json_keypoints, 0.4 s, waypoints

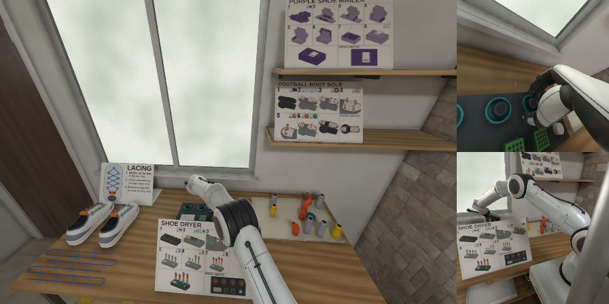R 785 303 82, 0 -1 -100, 81 -59 1, 49, tips 21 29 177, 34 98 178, 9 101 178, -15 61 79, -31 59 72. Base. Camera 34 165 853, 88 7 -46, 8 -100 0
{"arm": {"points": [785.1, 304.4, 201.8, 757.0, 323.1, 81.6, 812.9, 282.3, 82.1], "thumb": [21.2, 28.7, 177.1], "index": [34.1, 98.0, 178.0], "middle": [9.2, 100.5, 178.3], "ring": [-14.6, 61.3, 79.4], "little": [-31.0, 59.0, 72.1]}, "base": [0.0, 0.0, 0.000]}

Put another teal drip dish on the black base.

{"arm": {"points": [785.1, 304.5, 203.5, 754.3, 325.1, 83.1, 815.9, 280.1, 83.8], "thumb": [21.0, 24.7, 177.1], "index": [34.3, 101.8, 178.1], "middle": [9.2, 104.7, 178.4], "ring": [-15.0, 61.8, 79.0], "little": [-30.3, 58.9, 72.2]}, "base": [0.0, -0.1, 0.000]}
